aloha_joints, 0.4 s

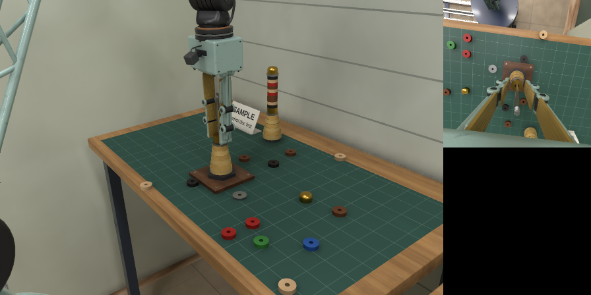R joints 65 27 112 0 42 -155, 314 -614 938, 0 0 -100, 100 -1 0, 45. Torso joints 8. Camera -501 -74 1343, 75 -50 -42, -57 -82 -4
[1.138, 0.464, 1.948, 0.001, 0.734, -2.697, 0.25, 0.008]

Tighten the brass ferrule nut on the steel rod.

[1.138, 0.465, 1.947, 0.000, 0.734, -2.752, 0.11, 0.008]
